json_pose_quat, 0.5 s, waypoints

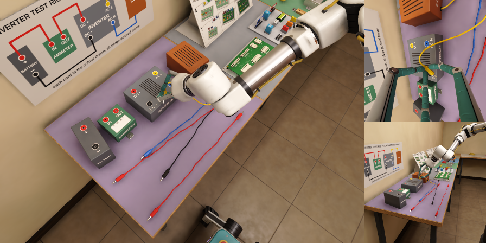R 613 -242 135, 61 -5 -79, -63 57 -53, 8, tips 0 -8 198, 15 8 199, -5 3 198. Base. Camera 267 91 819, 28 -37 -88, -76 -65 3
{"arm": {"position": [0.613, -0.242, 0.135], "rotation": [0.276, -0.429, 0.842, -0.173], "gripper": 0.008, "thumb": [0.000, -0.008, 0.198], "index": [0.015, 0.008, 0.199], "middle": [-0.005, 0.003, 0.198]}, "base": [0.000, 0.000, 0.000]}

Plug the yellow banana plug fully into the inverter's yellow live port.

{"arm": {"position": [0.666, -0.277, 0.157], "rotation": [0.357, -0.564, 0.640, -0.379], "gripper": 0.000, "thumb": [0.000, -0.002, 0.196], "index": [-0.001, -0.002, 0.193], "middle": [0.004, 0.004, 0.196]}}
